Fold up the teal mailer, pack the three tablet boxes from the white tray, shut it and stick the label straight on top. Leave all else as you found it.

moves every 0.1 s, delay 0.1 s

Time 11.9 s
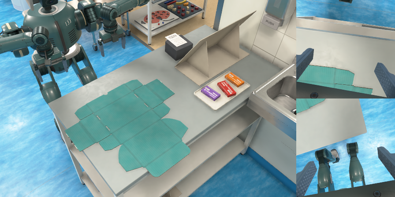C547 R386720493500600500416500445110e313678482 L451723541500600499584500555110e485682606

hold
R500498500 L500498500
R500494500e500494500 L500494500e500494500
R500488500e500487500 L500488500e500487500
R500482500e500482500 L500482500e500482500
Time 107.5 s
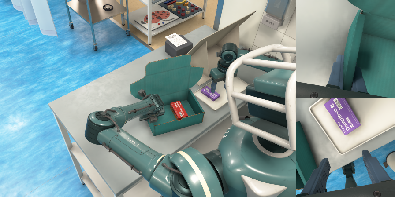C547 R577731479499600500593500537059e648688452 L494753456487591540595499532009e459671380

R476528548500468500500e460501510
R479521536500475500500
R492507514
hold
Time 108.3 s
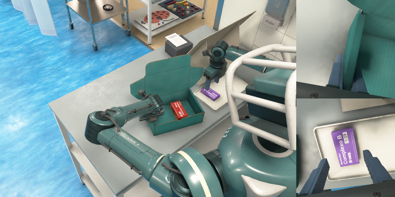C547 R571741495500600500574500568062e636690455 L494753456487591540595499533009e459671380

R501536501
R500527500500500500479
R500514500
R500505500
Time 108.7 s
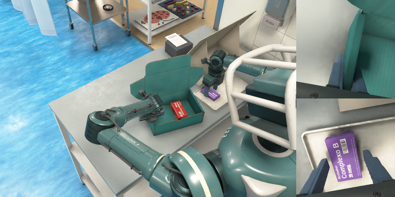C547 R572755495500600500574500568054e635695454 L494753456487591540595499533009e459671380

hold
R500498500
R499483500
R499464500
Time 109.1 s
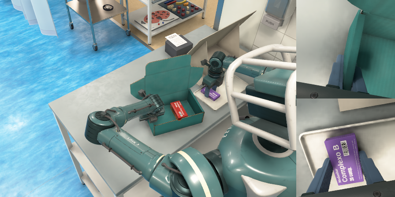C547 R572754495500600500574500568047e635694454 L494753456487591540595499533009e459671380

R502451496500505500500
R507450487500511500500e516480502
R516462466500522500500
R519480447499531500500
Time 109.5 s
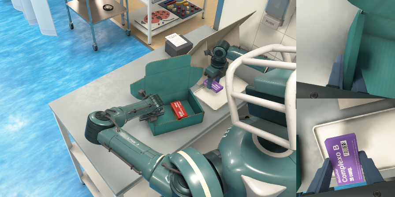C547 R574734491499600501581500558047e643687454 L494753456487591540595499533009e459671380

R492491453499524500500
R457495470
R435497477
R429499476e436500507
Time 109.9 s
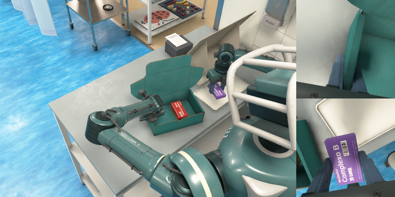C547 R565730474500600500594500535047e634689455 L494753456487591540595499533009e459671380

R431504473e437501501
R434511474e440503495
R449522486
R467530500
